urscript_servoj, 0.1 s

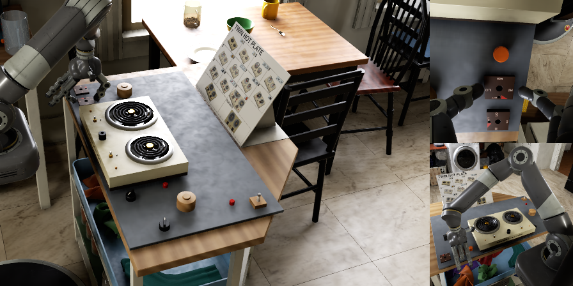R joints -3 48 54 109 -62 60 -113, 416 363 890, -6 0 -100, -100 6 6, 60, tips 0 -43 168, 30 125 157, 0 41 170, -30 125 157. Torso joints 763. Base. Camera -41 -1405 2050, 40 70 -59, 89 -45 8
servoj([-0.0441, 0.8338, 0.9472, 1.8956, -1.0887, 1.0543, -1.9652])
rq_move(154)
set_thumb([0.000, -0.043, 0.168])
set_index([0.030, 0.125, 0.157])
set_middle([0.000, 0.041, 0.170])
set_ring([-0.030, 0.125, 0.157])
set_torso([0.763])
set_base([0.000, 0.000, 0.0000])

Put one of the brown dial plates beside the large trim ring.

servoj([-0.0439, 0.8496, 0.9492, 1.8953, -1.1084, 1.0512, -1.9501])
rq_move(153)
set_ring([-0.030, 0.124, 0.157])
